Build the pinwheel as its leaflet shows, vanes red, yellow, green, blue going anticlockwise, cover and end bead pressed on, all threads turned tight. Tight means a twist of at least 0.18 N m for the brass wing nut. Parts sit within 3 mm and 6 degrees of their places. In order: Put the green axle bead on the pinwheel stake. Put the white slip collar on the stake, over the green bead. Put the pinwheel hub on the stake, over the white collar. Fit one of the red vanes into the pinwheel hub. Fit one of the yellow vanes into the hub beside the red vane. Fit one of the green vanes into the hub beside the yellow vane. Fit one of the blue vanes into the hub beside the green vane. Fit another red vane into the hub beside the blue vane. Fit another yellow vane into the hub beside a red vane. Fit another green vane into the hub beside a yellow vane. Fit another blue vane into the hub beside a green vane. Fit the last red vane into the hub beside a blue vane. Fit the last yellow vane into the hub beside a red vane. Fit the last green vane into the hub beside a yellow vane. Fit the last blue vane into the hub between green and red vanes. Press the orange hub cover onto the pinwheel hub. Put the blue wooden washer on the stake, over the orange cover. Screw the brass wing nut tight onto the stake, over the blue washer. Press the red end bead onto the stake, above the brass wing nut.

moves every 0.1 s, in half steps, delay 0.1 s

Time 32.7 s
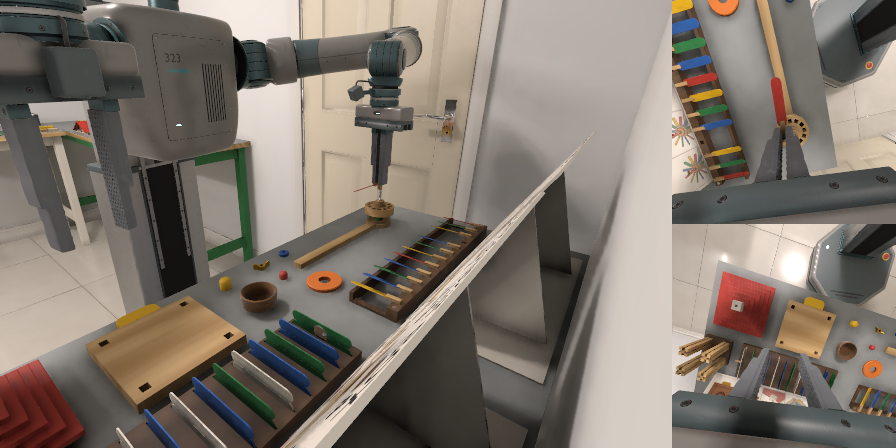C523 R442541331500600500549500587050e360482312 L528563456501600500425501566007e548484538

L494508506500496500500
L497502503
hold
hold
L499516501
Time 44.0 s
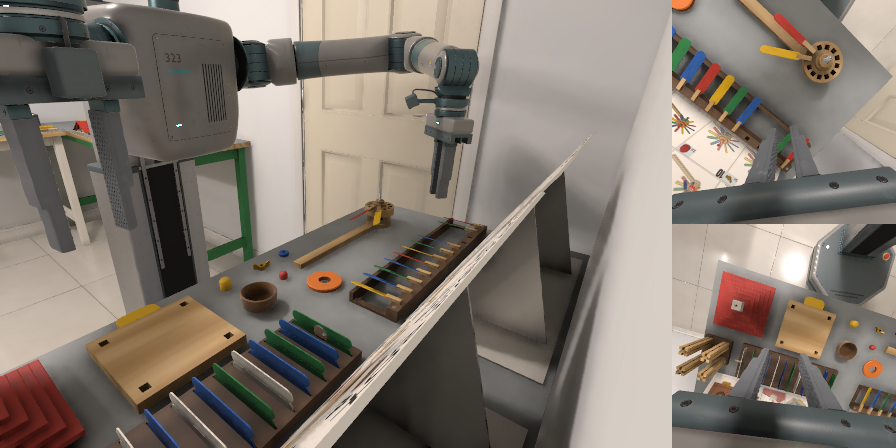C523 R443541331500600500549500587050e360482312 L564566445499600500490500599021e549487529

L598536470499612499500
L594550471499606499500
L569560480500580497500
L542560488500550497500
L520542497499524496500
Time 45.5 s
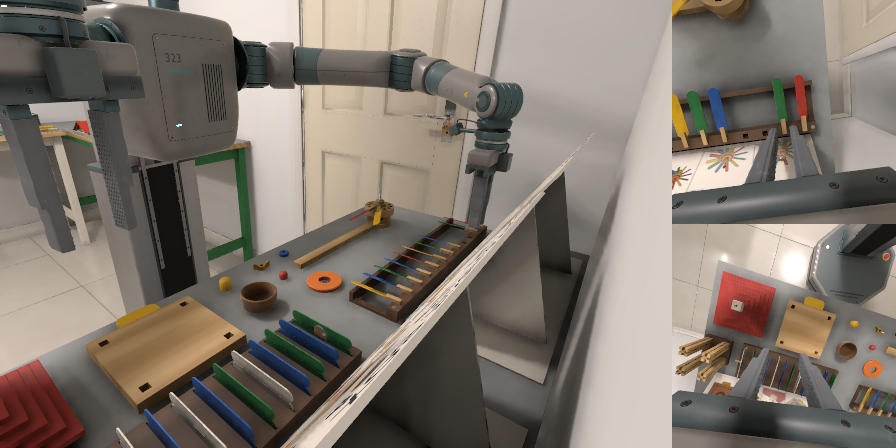C523 R442541331500600500549500587050e360482312 L584582439500600500562500578021e550499516

L500520503
hold
hold
L499498501500500500479
hold
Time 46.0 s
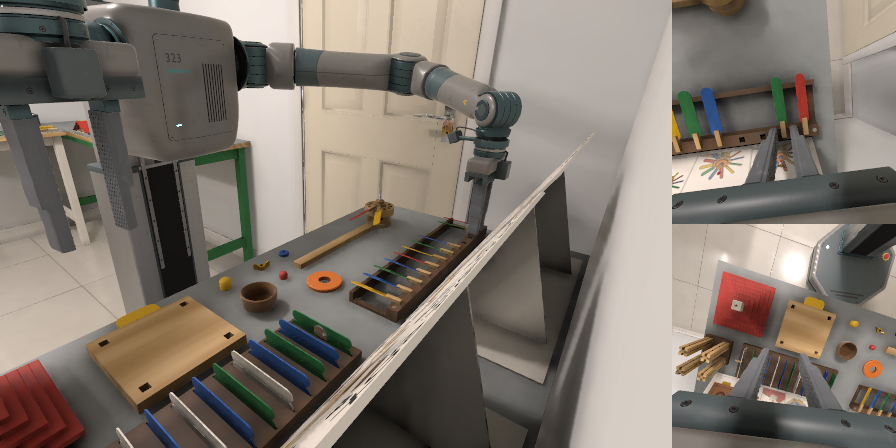C523 R443541331500600500549500587050e360482312 L584585439500600500562500578016e550501515

L499498501
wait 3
L499474504e500482500
L497446503500498500500
L492406506500488500500
L478382509500470500500
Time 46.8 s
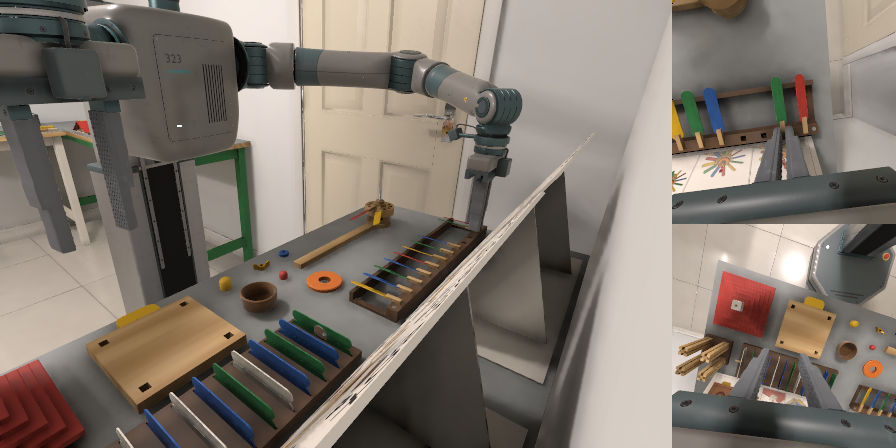C523 R443541331500600500549500587050e360482312 L584582439500600500562500579007e550499516

L458382518500440500500
L438402524500412500500
L424434530499392501500
L420462531499382501500e497468544
L419482533500378503500e496474538
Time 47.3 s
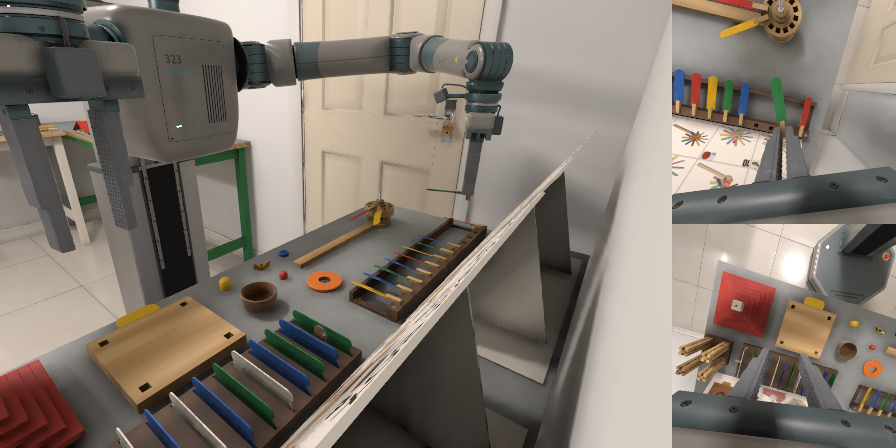C523 R442541331500600500549500587050e360482312 L576562441501600500523500597007e550487523

L417492531500376503500
L416498533500376503500
L416500530500376500500
L417498531500376500500
L417498531500376500500e495486526
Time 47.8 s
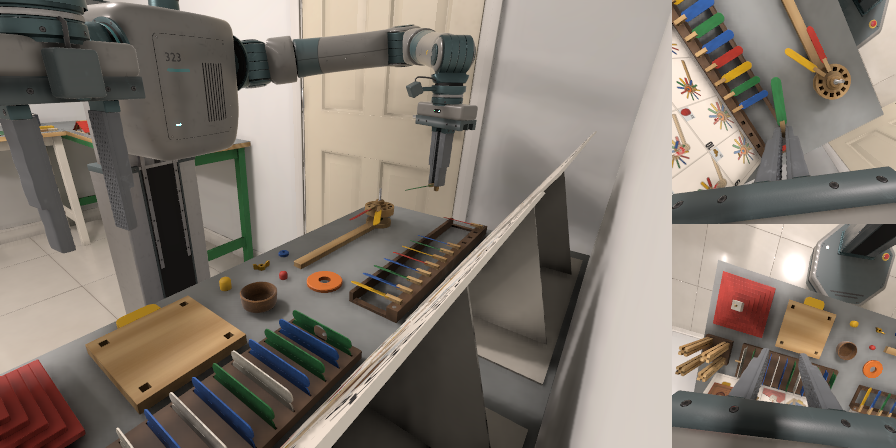C523 R443541331500600500549500587050e360482312 L559560447501600500442500581007e549483531

L416498533499376501500e493482527
L416500533499376501500
L417504531499378501500
L421512530500382503500
L438528524500406503500
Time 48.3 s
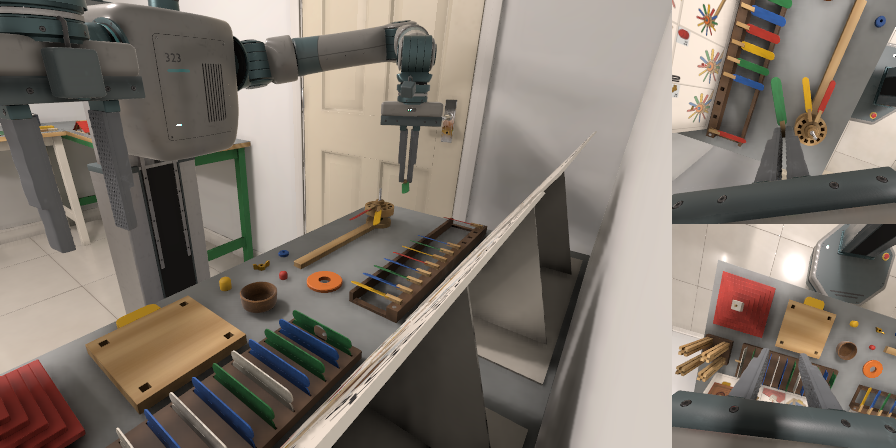C523 R443541331500600500549500587050e360482312 L542560453501600500400501508007e547480537

L458540518501436501500e503514500
L476536510500466500500e503512494
hold
hold
hold
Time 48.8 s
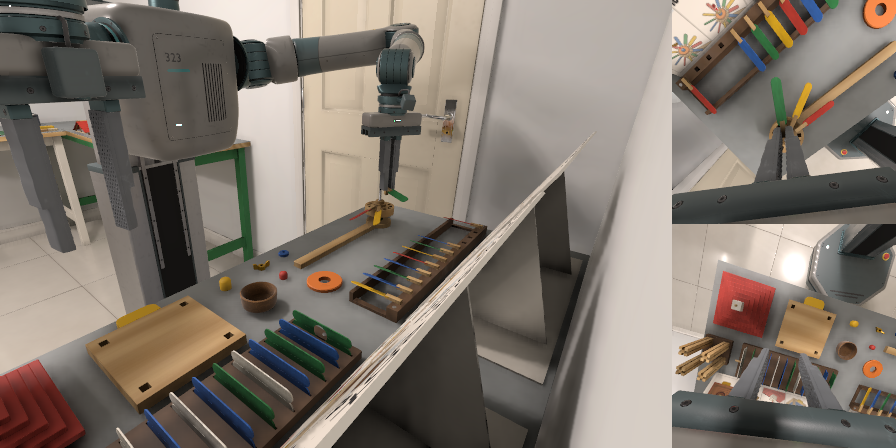C523 R443541331500600500549500587050e360482312 L534566456500600500407500464007e547481538

hold
hold
L499516501
L500532500500502500500
L499546501
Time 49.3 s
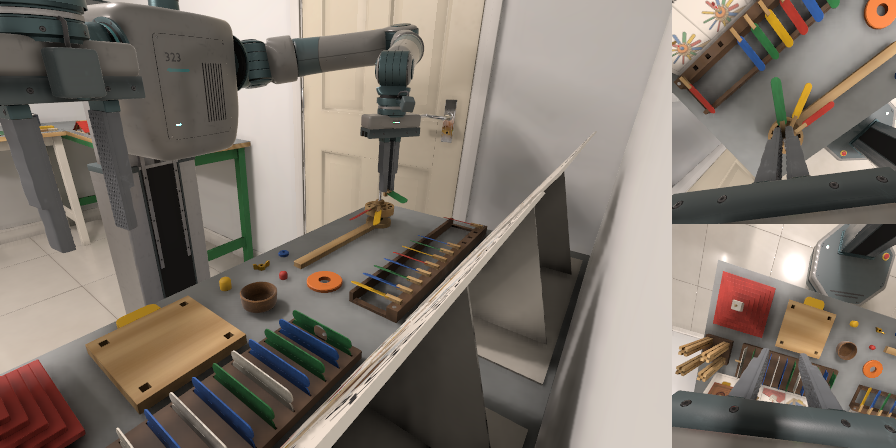C523 R443541331500600500549500587050e360482312 L533568456500600500407500464007e547481538

L500548503
L500542503500502500500
L500532503
L499520501
hold
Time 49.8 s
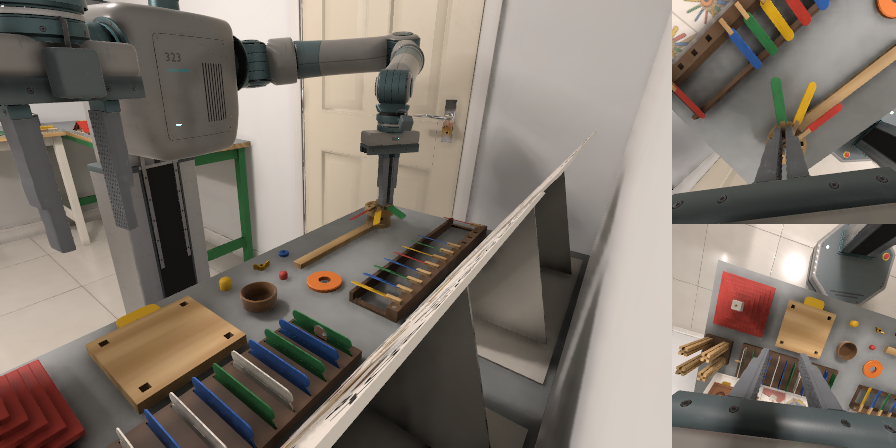C523 R443541331500600500549500587050e360482312 L534576456500600500406500465007e548487537

hold
hold
hold
L499498501500500500510
L499498501500500500507
hold
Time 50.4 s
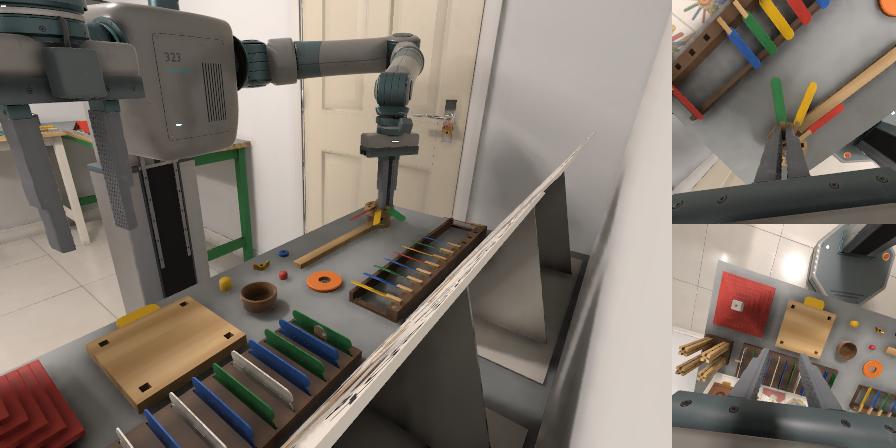C523 R443541331500600500549500587050e360482312 L533577456500600500406500465017e548488536

L500498503
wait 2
L499486501
L499462501
L501434499
L506408494500496500500e493446502
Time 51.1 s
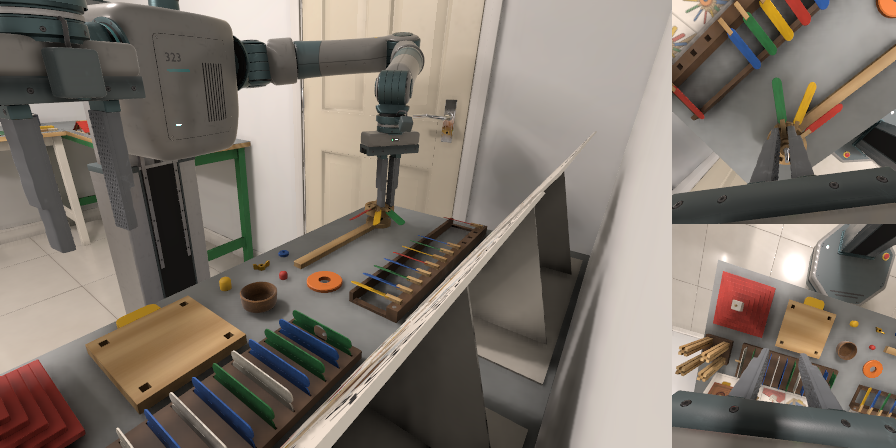C523 R443541331500600500549500587050e360482312 L534575456500600500406500465014e548487537

L524416473500488500503e495448482
L554446438500474500500
L579486409500462500500
L594514391500456500500
L600528385500452500503
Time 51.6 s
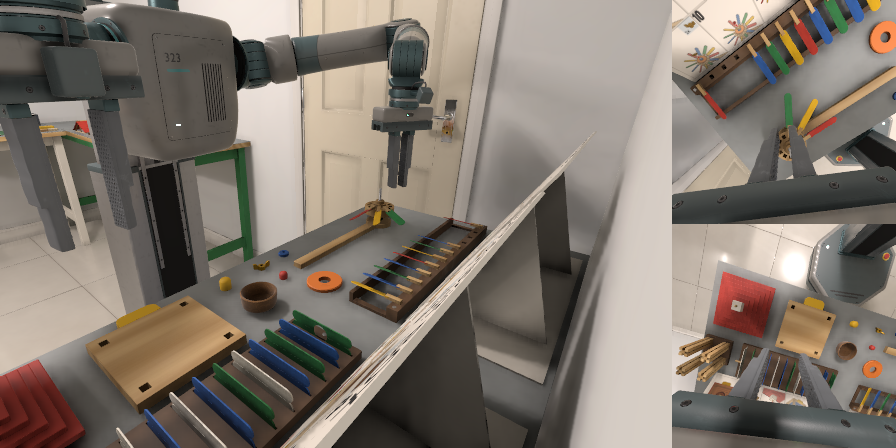C523 R442541331500600500549500587050e360482312 L541562448500600500411500455017e548479531

L601534383499452499500
L597542388499454499500e496534377
L591554396497456497500
L573564418499466496500
L548568447499476496500
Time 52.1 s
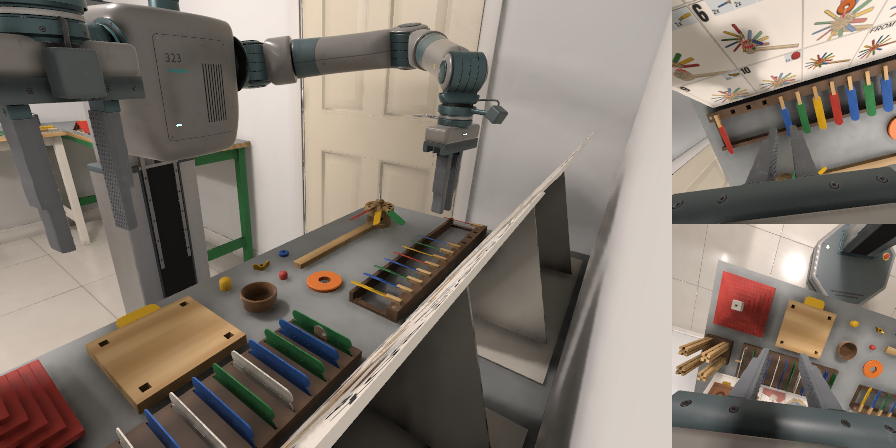C523 R443541331500600500549500587050e360482312 L561569425499600501430500429020e549485507

L525558474499488496503
L511536491
hold
L500504500499500499500
L499500501
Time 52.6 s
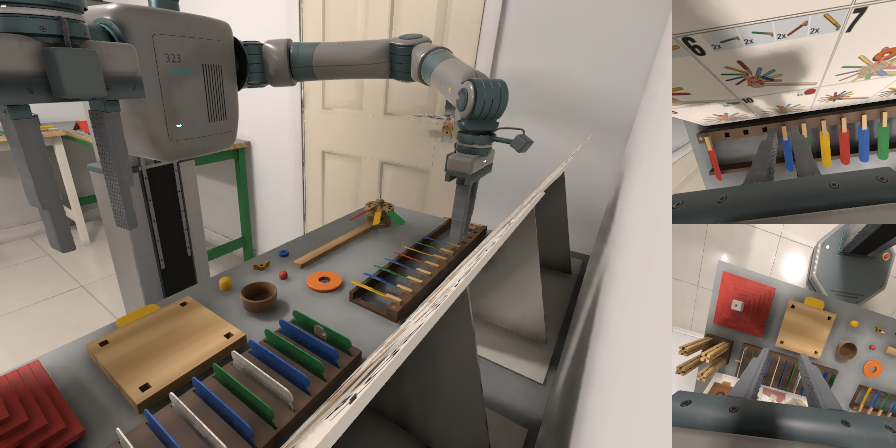C523 R443541331500600500549500587050e360482312 L567579418500600500438500422023e548492498

hold
hold
hold
L499510504
L499520504
L499530504
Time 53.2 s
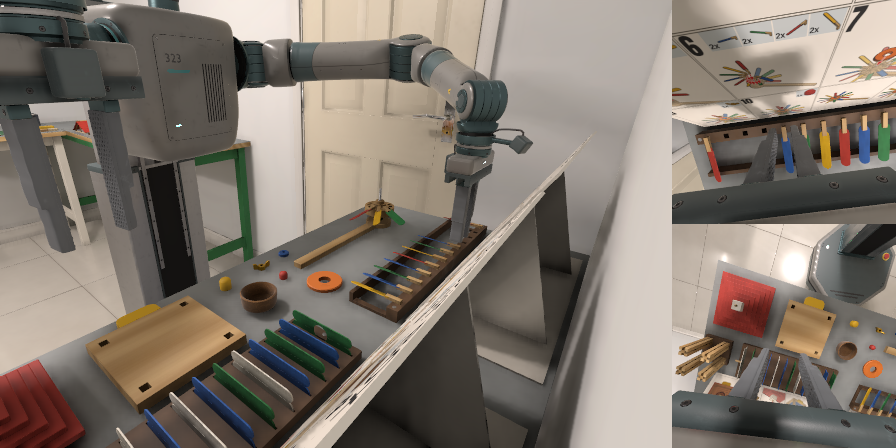C523 R442541331500600500549500587050e360482312 L567580417500600500438500422023e548492498

L499530501
L499520501
hold
L500502503
L500500503500500500477
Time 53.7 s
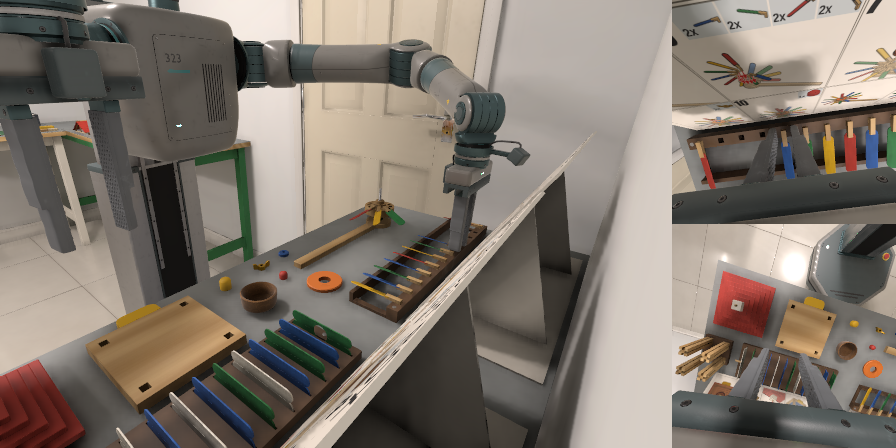C523 R443541331500600500549500587050e360482312 L567585417500600500438500422023e548495498

hold
hold
hold
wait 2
L499472501
L497442503500502500500
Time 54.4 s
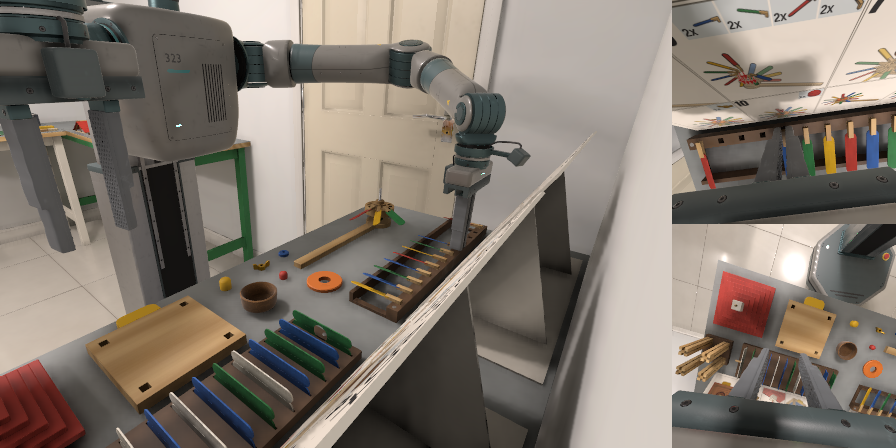C523 R443541331500600500549500587050e360482312 L567585417500600500438500422007e548495498

L493400510500516500500
L486376520499536501500
L475380534499570501500
L467404549500598500500
L460440556501616501500e504470557
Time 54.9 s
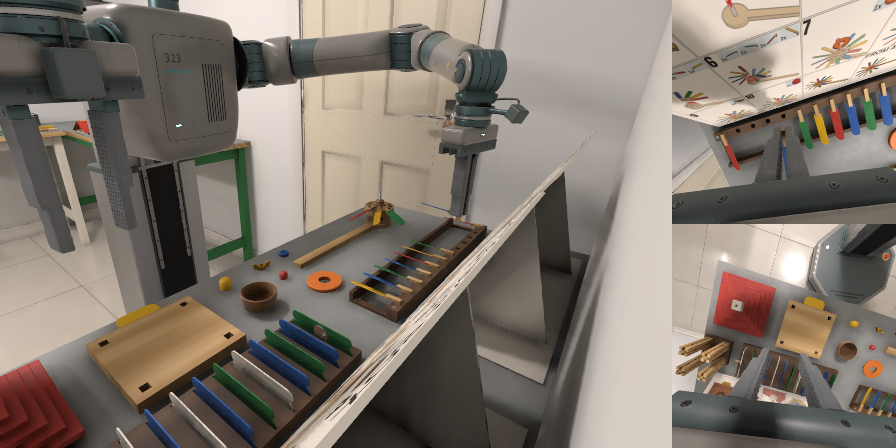C523 R442541331500600500549500587050e360482312 L565565420500600499421500439007e548486503

L457466559501624501500e504482557
L456486560501628501500
L456494560501630501500
L456498560501630501500
L456498560501628501500
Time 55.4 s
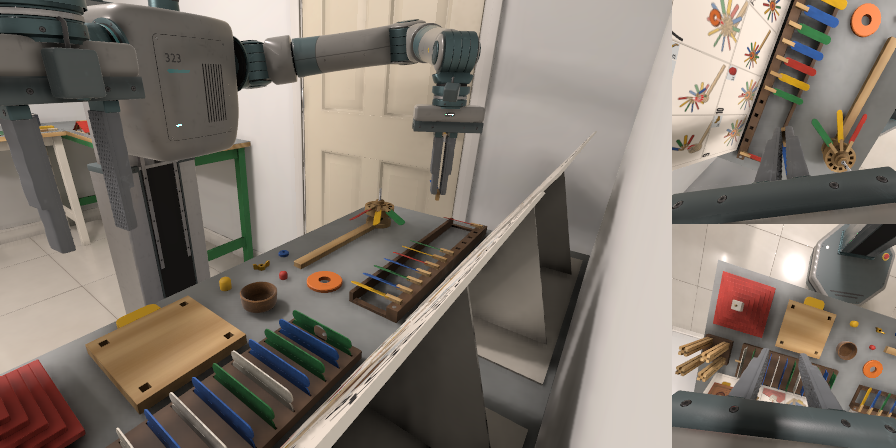C523 R443541331500600500549500587050e360482312 L556560432501600500402501522007e549482515

L456498560501628501500e501506557
L456498560500630503500e500504555
L456498560500630503500
L456500560501630501500
L456500560500630500500
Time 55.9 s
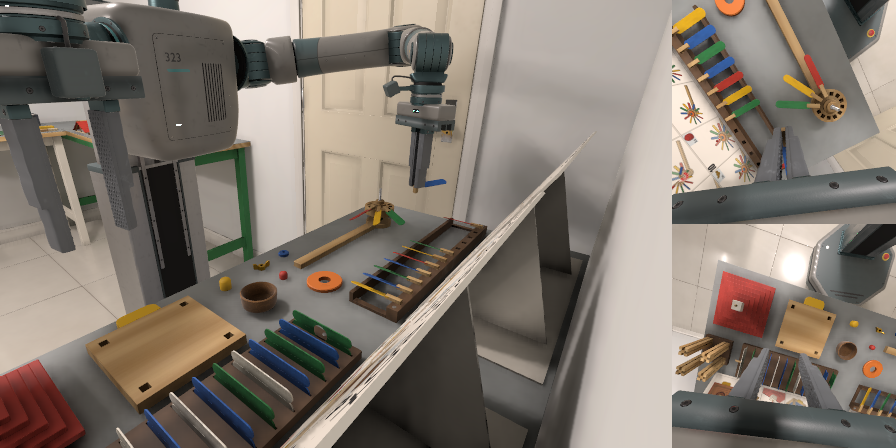C523 R443541331500600500549500587050e360482312 L547560443500600500458500591007e549483527

L456500560500630500500e495510551
L456502560500628500500e494508552
L457508559501624501500e494508547
L466526547501600501500
L477542533501570501500
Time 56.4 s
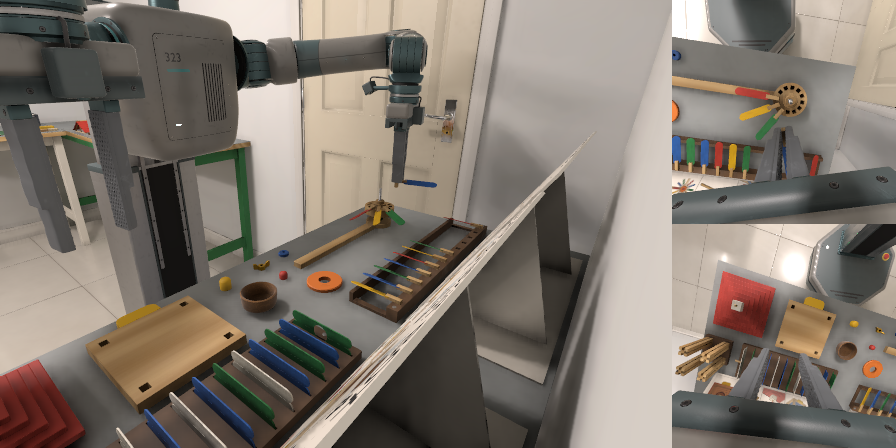C523 R442541331500600500549500587050e360482312 L539561455501600500544500590007e548485539

L486538520501538501500
L493522510500518500500
hold
hold
L499500501
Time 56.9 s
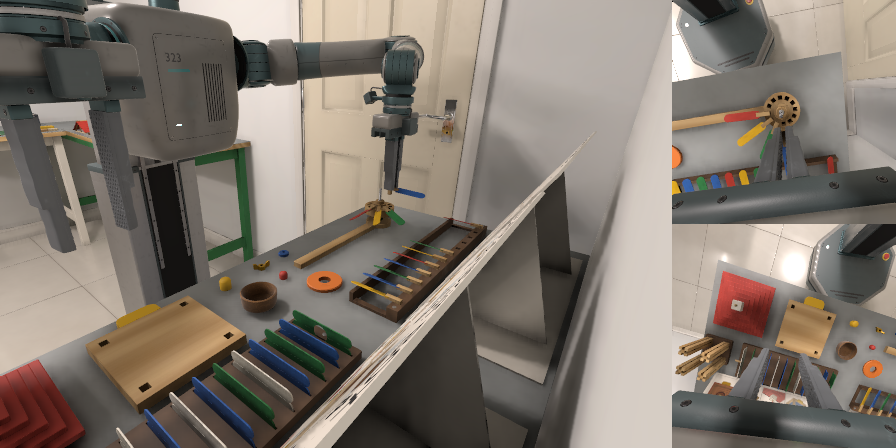C523 R443541331500600500549500587050e360482312 L537566458500600500564500577007e548488542

hold
hold
L499516501
L499532501
L499546501
L501548501
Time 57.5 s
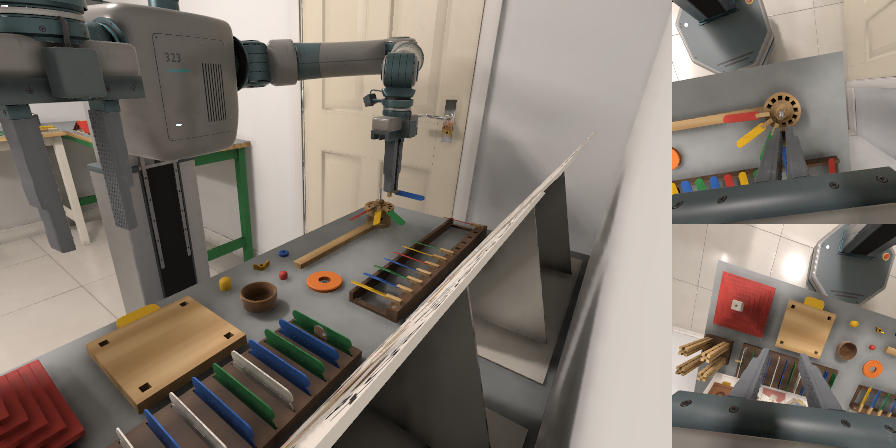C523 R443541331500600500549500587050e360482312 L536568458500600500564500577007e548490541

L500542503
L500532503
L499518501
L499508501
hold
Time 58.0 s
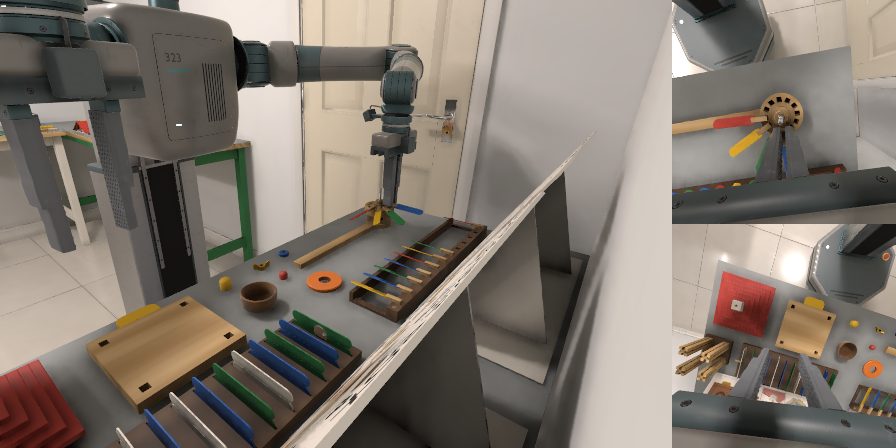C523 R443541331500600500549500587050e360482312 L537577458500600500564500577007e548494541

L499500501500502500500
hold
hold
hold
L500498503500500500510
L500498503500500500507
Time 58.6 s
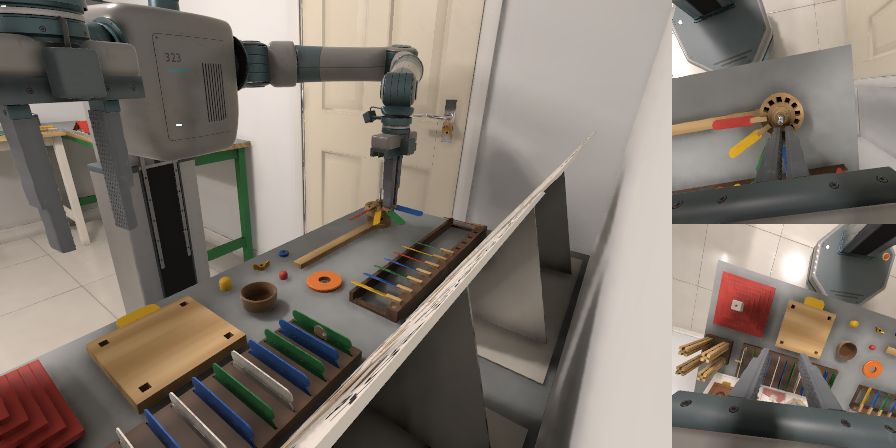C523 R443541331500600500549500587050e360482312 L537577458500600500565500576007e548495541

hold
L499498501
hold
hold
hold
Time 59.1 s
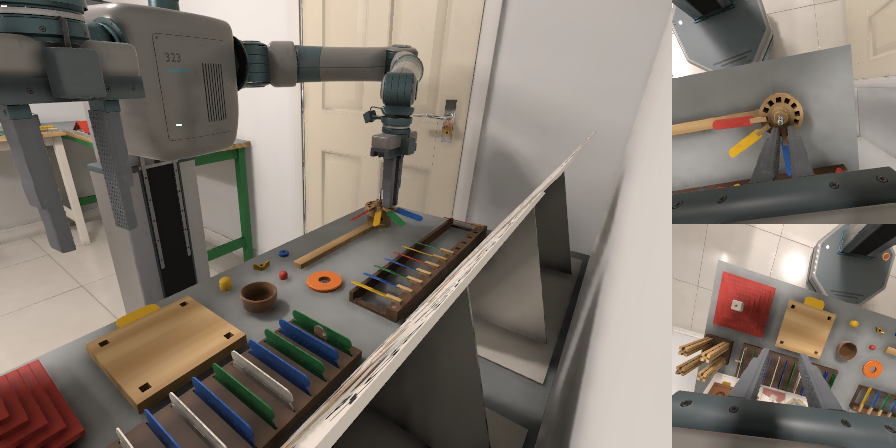C523 R443541331500600500549500587050e360482312 L537577458500600500565500576014e548495541

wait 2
L500482503
L500458503e499476501
L506428500e497456503
L513404498500500500503
L546416489
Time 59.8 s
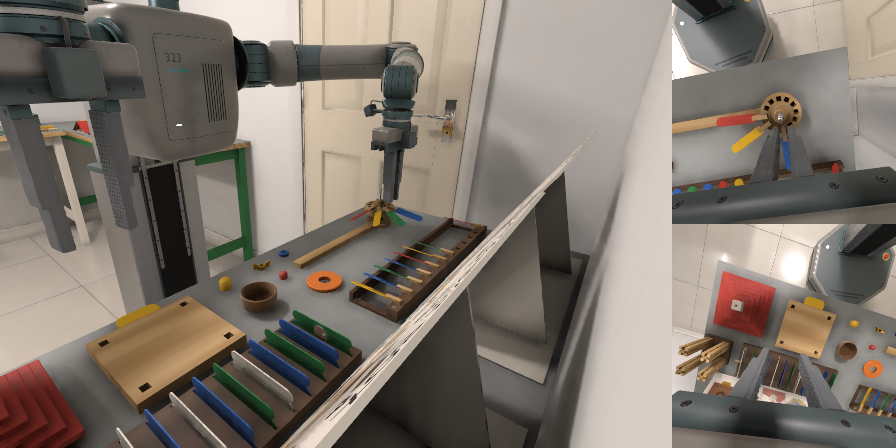C523 R443541331500600500549500587050e360482312 L537572458500600500565500576014e548491541

L592452480500498500500
L628492471
L649520466500496500503e509516456
L656530464e510520443
L658536466e510524432
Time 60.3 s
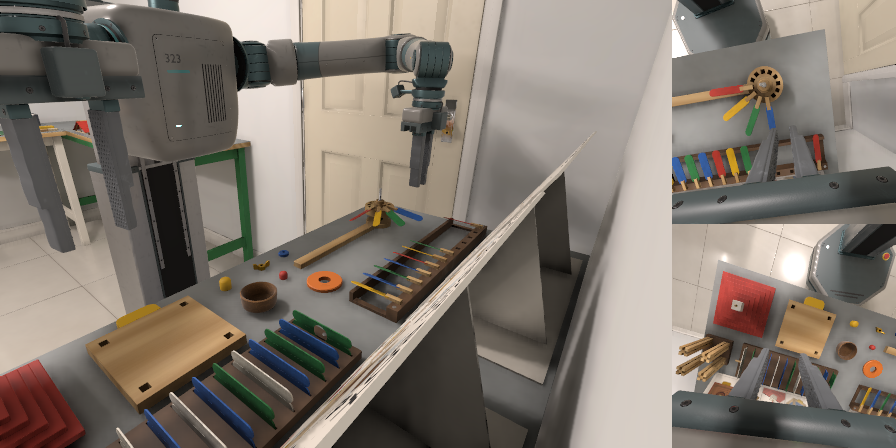C523 R443541331500600500549500587050e360482312 L555563453499600500564500577020e548488538

L654544467499498499500e509534428
L644554469e507538418
L613564475499498496500e506546428
L573570484499498496503e503542448
L537556494e501534470
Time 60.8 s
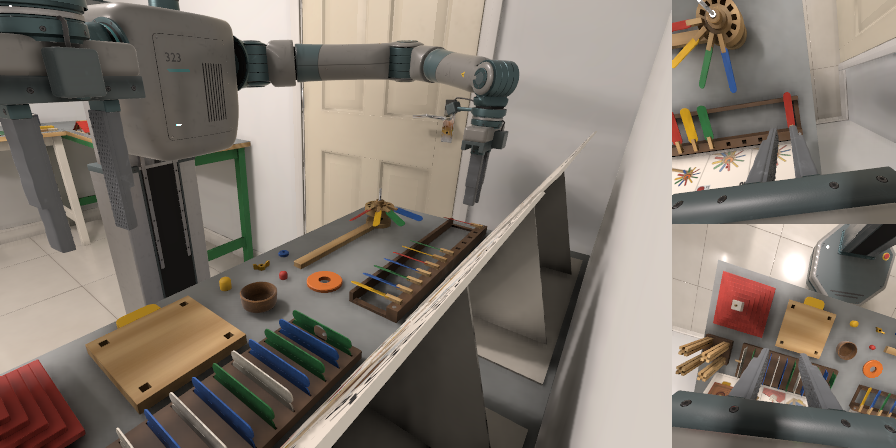C523 R443541331500600500549500587050e360482312 L585572447498600500563501578020e550494523

L516536501
hold
hold
hold
hold
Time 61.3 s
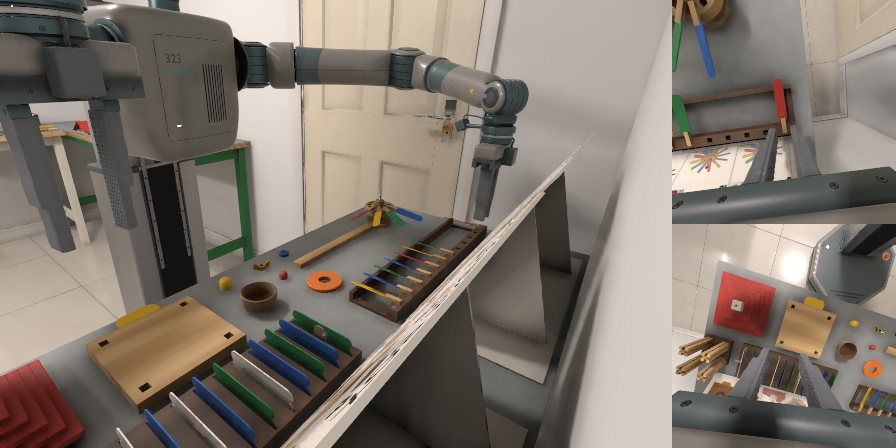C523 R443541331500600500549500587050e360482312 L589580446500600500562500578023e550498520

hold
L499498501
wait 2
L500510503
L500520503
L500530503
L500530503
L500520503
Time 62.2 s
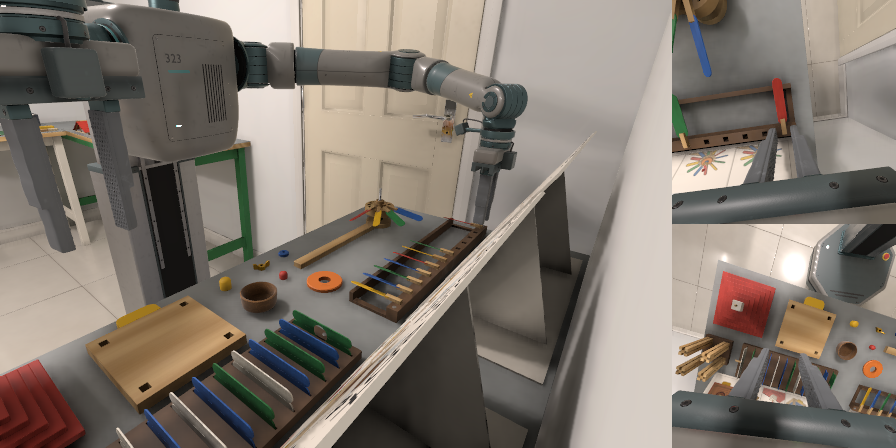C523 R443541331500600500549500587050e360482312 L590582446500600500562500578023e550499520

L500510503
hold
L500500503500498500477
hold
hold
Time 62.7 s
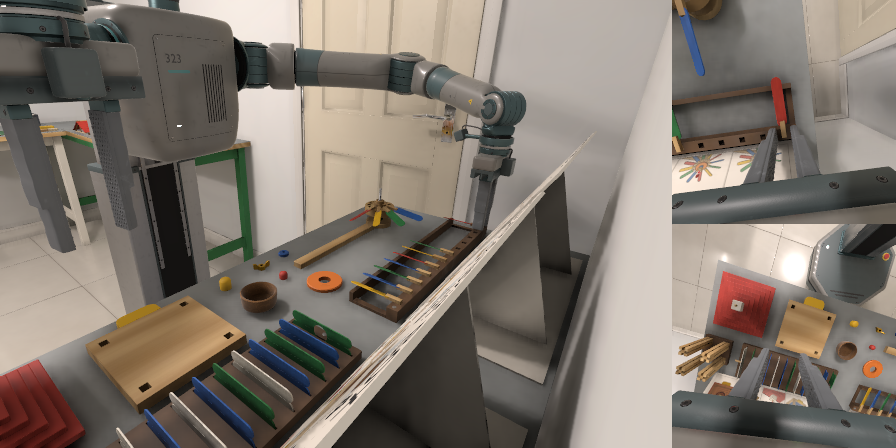C523 R443541331500600500549500587050e360482312 L590585446500600500562500578011e550501520

L499498501
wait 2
L499470501
L497440503500498500500
L490398504500482500500
L478374509500460500500
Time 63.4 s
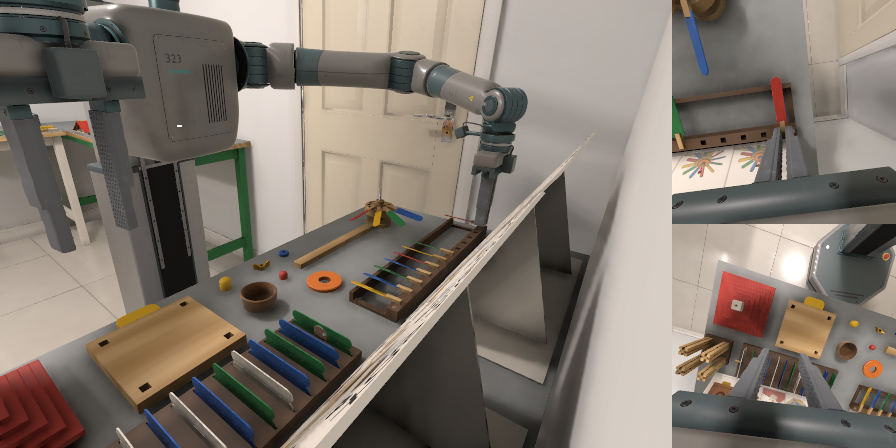C523 R443541331500600500549500587050e360482312 L590582446500600500561500579007e550499520

L462382513500430500500
L449406518500404500500
L441442521501386501500e495460534
L438468521501378501500e495472534
L438486521501374501500e495478531
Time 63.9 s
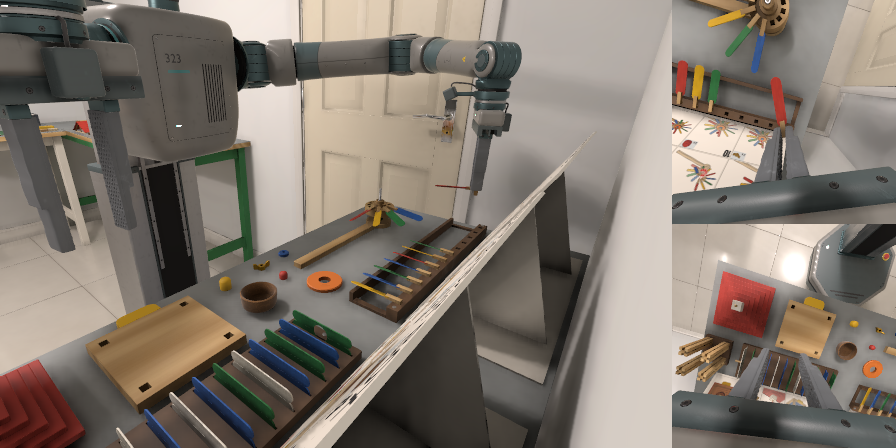C523 R442541331500600500549500587050e360482312 L583561448501600500517500598007e549488527

L438494521499374501500
L437498522499372501500
L437498522499372501500
L435500521500372500500
L437498522500370500500e495486526
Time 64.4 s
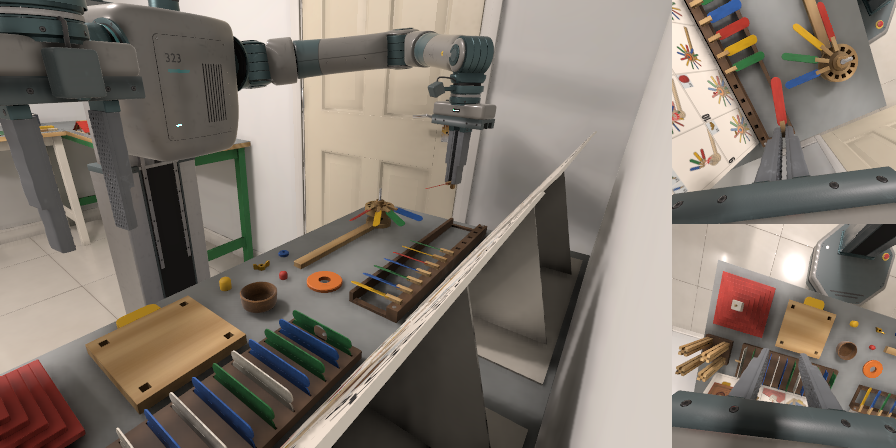C523 R443541331500600500549500587050e360482312 L570560452500600500435500576007e548484534

L434498522500368500500e495484523
L434498522499368501500e495484520
L434500522499368501500
L434498522499368501500
L434498522500366500500
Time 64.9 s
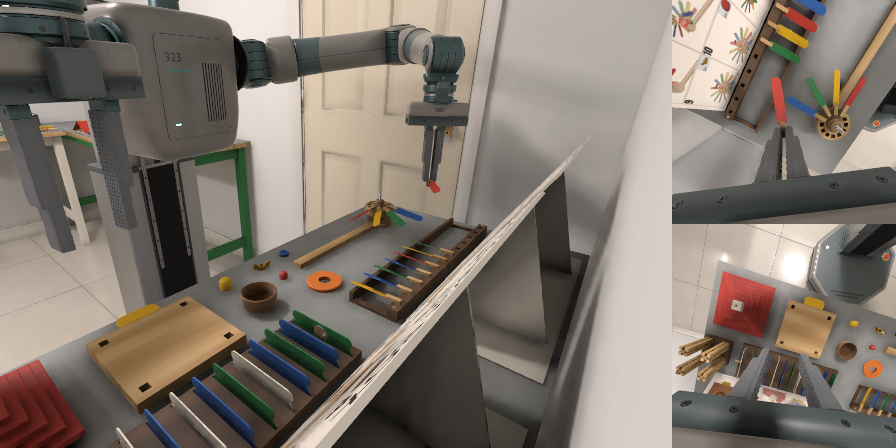C523 R443541331500600500549500587050e360482312 L557560455501600500400501494007e547481540

L434498522501366501500e495486514
L434500522501368501500e495484511
L435504521499370501500
L442516520500386500500
L456536516500414500500
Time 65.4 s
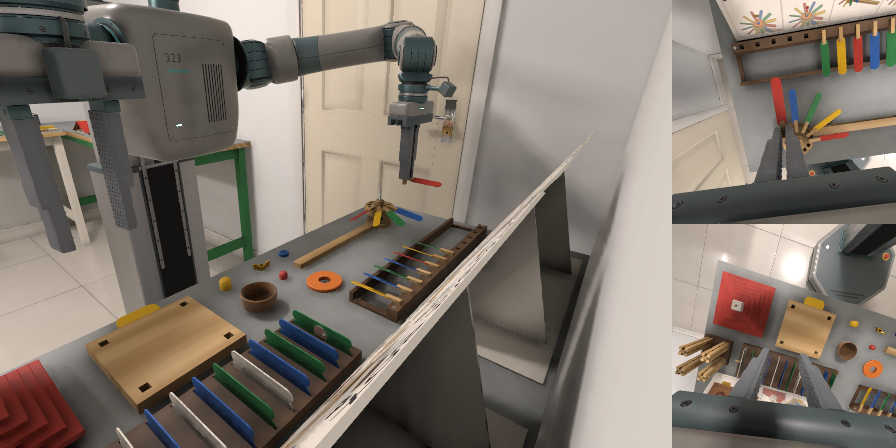C523 R443541331500600500549500587050e360482312 L544560459501600500445500417007e546479544

L473542510500446500500
L486532506499472501500
hold
hold
L497500503500498500500
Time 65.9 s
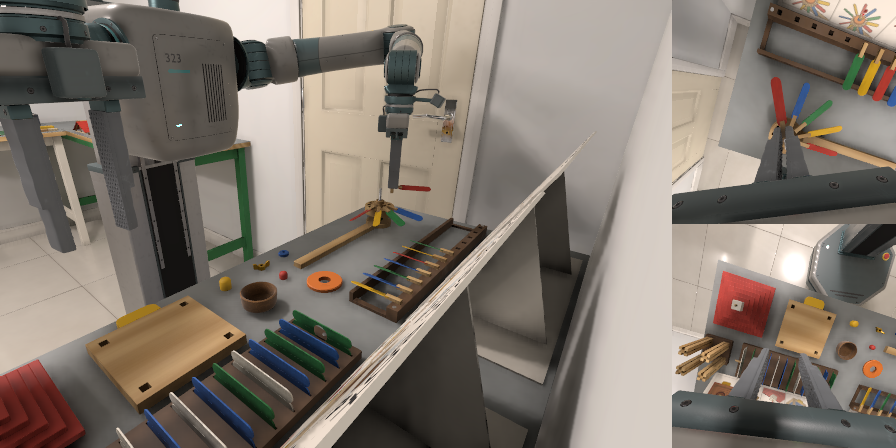C523 R443541331500600500549500587050e360482312 L538566461500600500482500402007e546481544

hold
hold
L500516503
L500532503
L500546503500498500500
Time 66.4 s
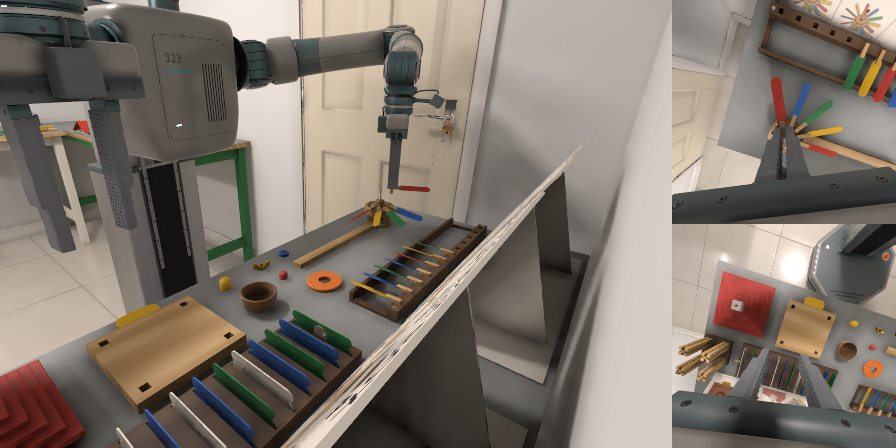C523 R443541331500600500549500587050e360482312 L538567461500600500483500402007e546482544

L500548503e505524489
L499542501e504516490
L499532501e503512491
Le501508493
L499506501
